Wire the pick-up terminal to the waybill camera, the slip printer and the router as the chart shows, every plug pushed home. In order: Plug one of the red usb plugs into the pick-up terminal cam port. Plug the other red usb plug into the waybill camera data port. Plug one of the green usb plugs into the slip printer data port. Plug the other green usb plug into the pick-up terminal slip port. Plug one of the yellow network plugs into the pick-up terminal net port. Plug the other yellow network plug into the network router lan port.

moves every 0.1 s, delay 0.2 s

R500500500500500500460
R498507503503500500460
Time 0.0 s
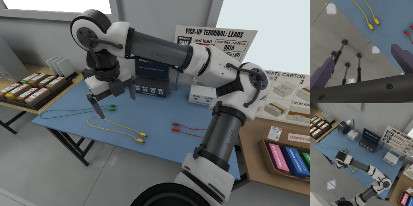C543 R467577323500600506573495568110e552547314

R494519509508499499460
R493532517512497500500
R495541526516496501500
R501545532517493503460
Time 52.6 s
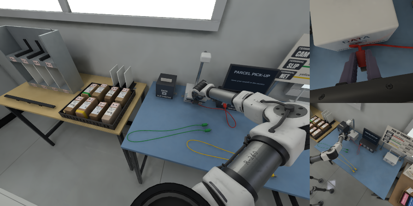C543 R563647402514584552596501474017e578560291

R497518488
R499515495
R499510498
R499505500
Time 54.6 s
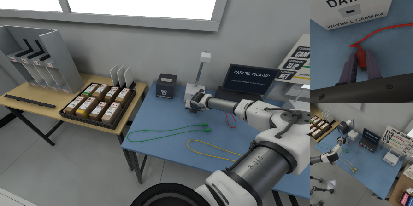C543 R561655395514584552597500475017e580563290

hold
hold
hold
hold
hold
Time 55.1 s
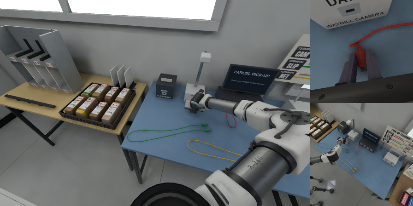C543 R561656394514584552597500474018e580563290

hold
R501488501500500500490
R501473503501500500500
R504469510
R505479515502500499500
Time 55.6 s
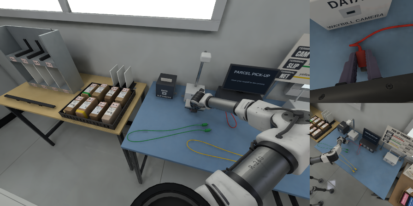C543 R562649395514584553597500474017e580560288

R504490513
hold
hold
R500500500
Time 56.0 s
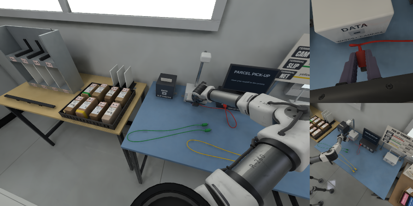C543 R563645399514583554597500474017e579559289

hold
hold
hold
R503502510
R505503519500501500500
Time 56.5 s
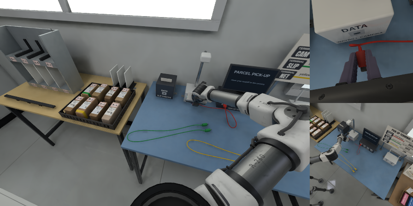C543 R563645399514583554597500474017e579559290

R504503518
R502501511
R502499507
R502499507
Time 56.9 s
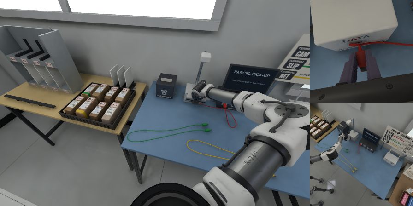C543 R565646406515583554596500474017e577562294

R502499509
R503499510
R503499513
R504500515
